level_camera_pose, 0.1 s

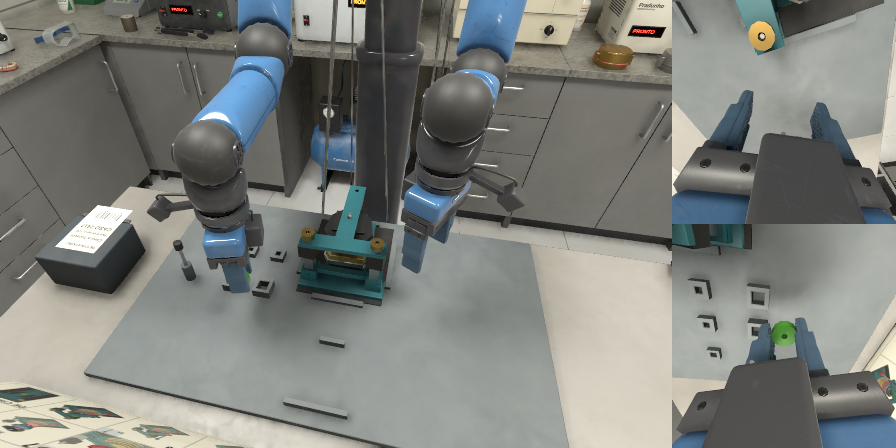R -151 472 387, -1 100 0, 9 0 -100, 26. L 132 426 403, 0 100 0, 65 0 76, 68. Base. Camera 1445, 0 68 73, 100 1 0
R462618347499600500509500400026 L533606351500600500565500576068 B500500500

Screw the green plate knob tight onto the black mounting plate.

R475613346500600500537500407018 L544610350500600500565500576094
